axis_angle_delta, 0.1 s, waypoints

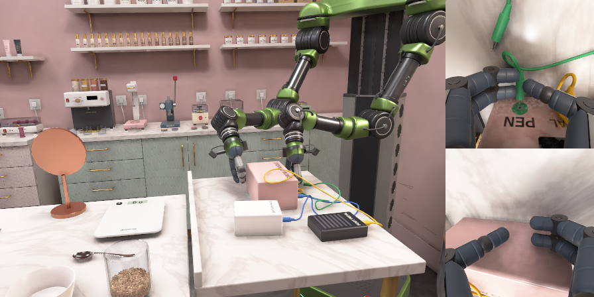R 719 -125 46, 3 31 -95, -63 -74 -26, 24, tips 0 -21 129, 12 20 131, -12 20 130. L 563 -22 19, -3 -3 -100, 72 70 -4, 4, tips 0 12 128, 12 -9 130, -12 -10 130. Base. Camera 1457 500 401, -70 -67 -24, -69 73 -3

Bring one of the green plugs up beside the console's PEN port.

right position: -0.4 0.3 -2.8; rotation: 0.43 0.14 0.89 0.7; gripper: 2.5; thumb: 0.0 -0.1 0.0; index: 0.0 0.0 0.0; middle: 0.0 0.0 0.0
left position: 0.0 0.0 0.0; rotation: -0.53 -0.81 -0.24 0.1; gripper: 0.0; thumb: 0.0 -0.3 -0.1; index: 0.0 0.4 -0.2; middle: 0.0 0.4 -0.2
base: 0.0 -0.1 0.1
